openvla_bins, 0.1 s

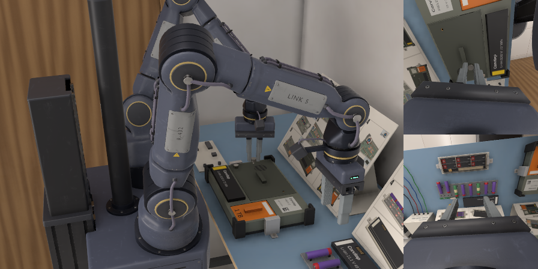R 271 150 1025, 3 89 45, -25 -43 87, 60. L 153 64 1478, 2 89 45, -100 0 5, 14. Base. Camera 845, -3 -89 -45

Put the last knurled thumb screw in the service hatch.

128 128 128 128 128 128 139 142 136 118 127 104 117 0 128 128 128
